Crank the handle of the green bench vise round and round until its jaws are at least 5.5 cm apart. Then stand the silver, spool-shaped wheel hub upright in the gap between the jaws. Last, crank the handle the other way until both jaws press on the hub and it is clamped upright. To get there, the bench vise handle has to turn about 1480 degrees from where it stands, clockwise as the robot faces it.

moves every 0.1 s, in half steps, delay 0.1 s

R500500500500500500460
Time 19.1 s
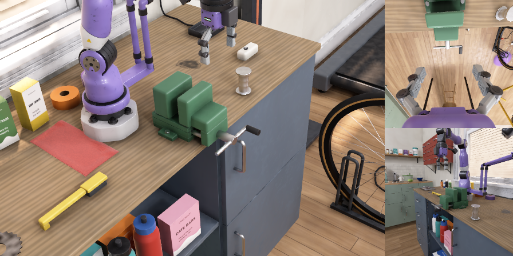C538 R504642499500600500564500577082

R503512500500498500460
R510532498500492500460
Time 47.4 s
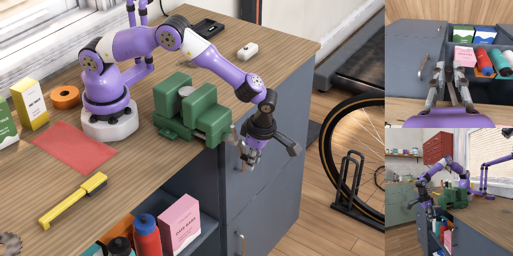C538 R522712485488598517444508418017

R457478449501502498490
R468476464501504498500
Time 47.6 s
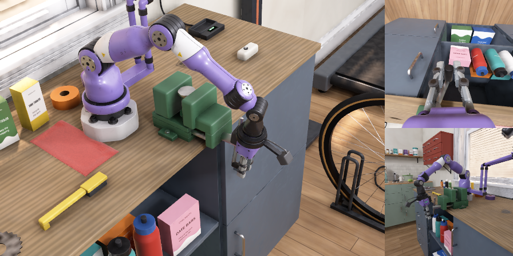C538 R516710479490598518443509418017

R479484476501504498500
R488490487498504499500
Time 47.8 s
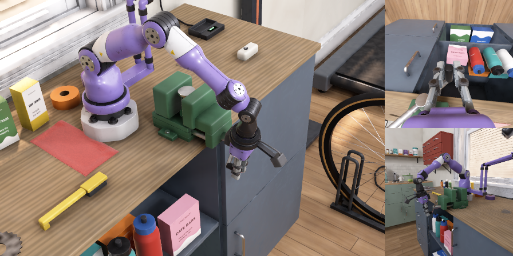C538 R513708476491598519442511419016

R492496491
R495498493
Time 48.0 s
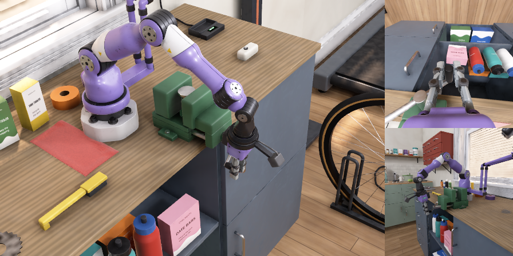C538 R513707475492598519441511420016

hold
hold
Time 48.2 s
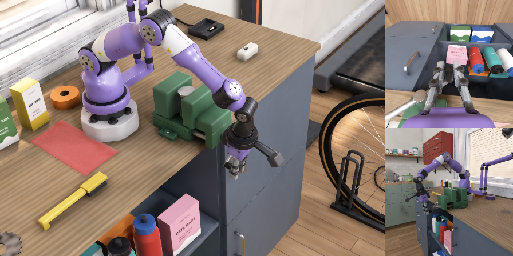C538 R513707475492598519441511420016

hold
hold
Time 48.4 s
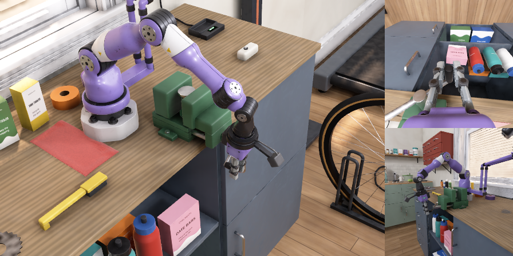C538 R513707475492598519441511420016

R495500493499500502500
R495498493
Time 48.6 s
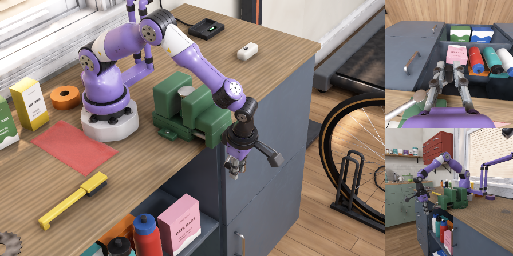C538 R513707475492598519441510420016

R494498492
hold
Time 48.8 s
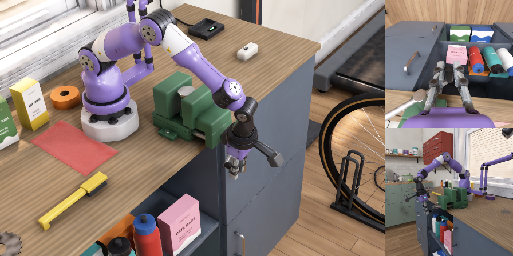C538 R513707475492598519440510421016

R495498493499500502500
hold
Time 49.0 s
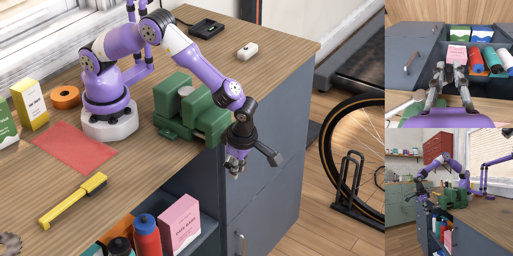C538 R512707474492598519440510421016

hold
R495500493499500502530
